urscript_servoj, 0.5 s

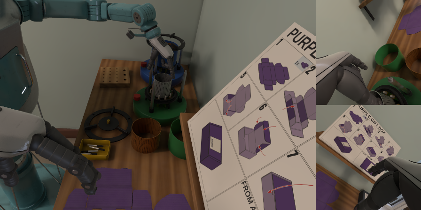R joints 105 77 -64 106 -105 74 -151, 523 -408 445, 29 0 -96, 96 0 29, 96, tips 15 -12 123, 21 106 124, 4 106 125. L joints 86 43 -68 85 70 -67 17, 622 226 250, 0 0 -100, -92 39 0, 67, tips 15 9 124, 16 -102 125, 6 -44 74. Torso joints 307. Base. Camera 654 -555 710, -3 78 -63, 99 12 10
servoj([1.8292, 1.3452, -1.1144, 1.8587, -1.8318, 1.2947, -2.6323]) # right
rq_move(0) # right
set_thumb([0.015, -0.012, 0.123]) # right
set_index([0.021, 0.106, 0.124]) # right
set_middle([0.004, 0.106, 0.125]) # right
servoj([1.4944, 0.7544, -1.1907, 1.4763, 1.2136, -1.1713, 0.2907]) # left
rq_move(78) # left
set_thumb([0.015, 0.009, 0.124]) # left
set_index([0.016, -0.102, 0.125]) # left
set_middle([0.006, -0.044, 0.074]) # left
set_torso([0.307])
set_base([0.000, 0.000, 0.0000])

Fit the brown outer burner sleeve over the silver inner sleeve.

servoj([1.8284, 1.3447, -1.1150, 1.8594, -1.8326, 1.2939, -2.6312]) # right
servoj([1.4978, 0.6087, -1.2417, 1.5099, 1.1721, -1.1632, 0.3620]) # left
rq_move(79) # left
set_thumb([0.015, 0.008, 0.124]) # left
set_base([0.000, 0.000, -0.0001])
